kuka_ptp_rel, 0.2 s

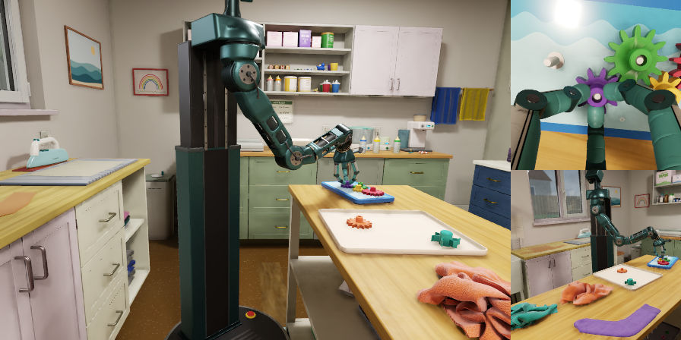R joints -77 30 85 31 -78 127, 150 546 55, 7 22 -97, 65 -75 -12, 14, tips 0 -15 151, 15 9 151, -12 7 150. Torso joints 665. Base. Camera 899 -632 351, -75 64 -19, 65 76 2

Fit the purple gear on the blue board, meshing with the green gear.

PTP_REL {A1 0.00, A2 0.04, A3 0.18, A4 -0.02, A5 -0.17, A6 0.10}
GRIP(1.0)
SET_thumb({thumb_x -2.0, thumb_y -19.0, thumb_z 10.0})
SET_index({index_x 26.0, index_y 21.0, index_z 22.0})
SET_middle({middle_x -20.1, middle_y 8.0, middle_z 13.1})
